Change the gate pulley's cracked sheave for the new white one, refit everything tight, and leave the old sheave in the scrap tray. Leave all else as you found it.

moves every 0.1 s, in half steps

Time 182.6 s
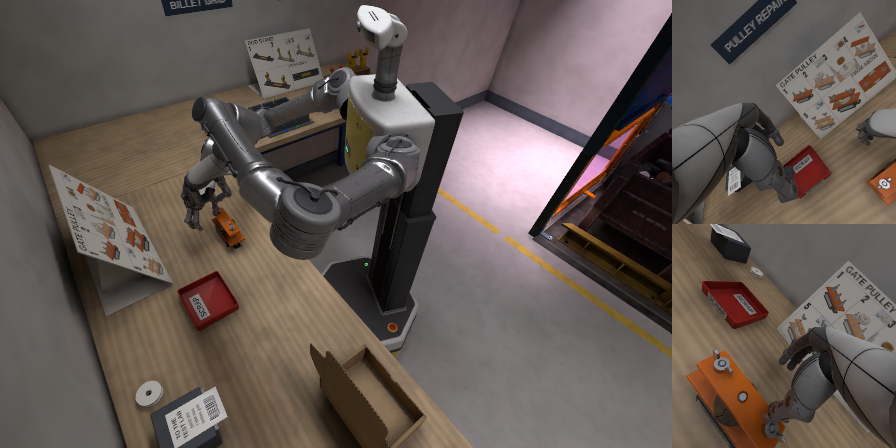C546 R404716452500600500445500416060t512513634i526589635m506589635r489543571e435686558 L427661414500600500586500551022t515476622i517423624m507453580r489457572e494611352

R532498512
R525498521
R516498530
R503498539t499496500
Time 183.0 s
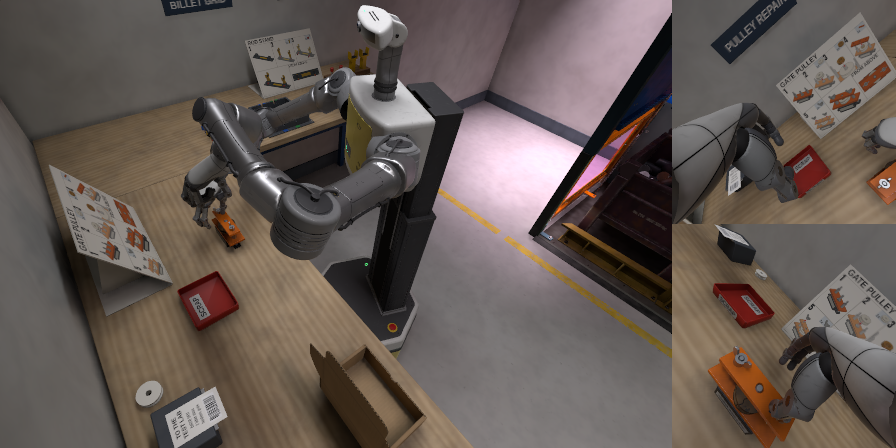C546 R410716455499600500445500416057t513516634i526589635m506589635r489543571e437687562 L427661413500600501586500551022t515476622i517423624m507453580r489457572e495611352

R488498541
R462498528t499495500
R444498505
R454498472
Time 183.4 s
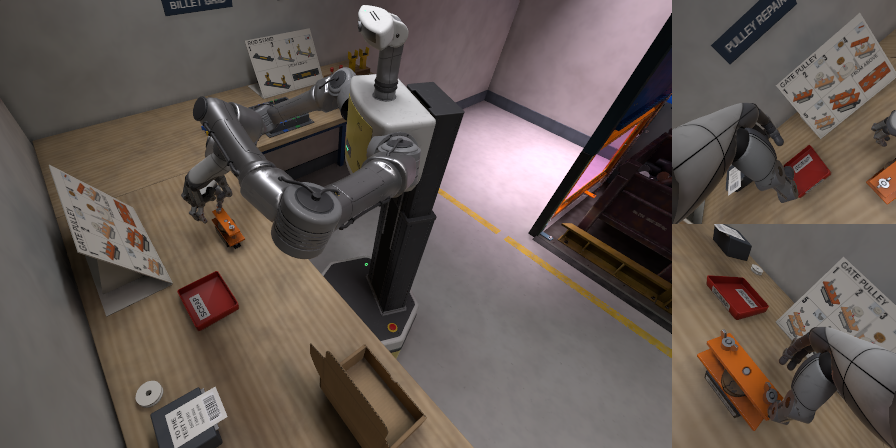C546 R403716461500600501445500416063t512509634i526589635m506589635r489543571e437685566 L428660414500600500586500551022t515476622i517423624m507453580r489457572e494611352

R480496445
R523496449t501504500
R555496470t501507500
R563498512t501505500
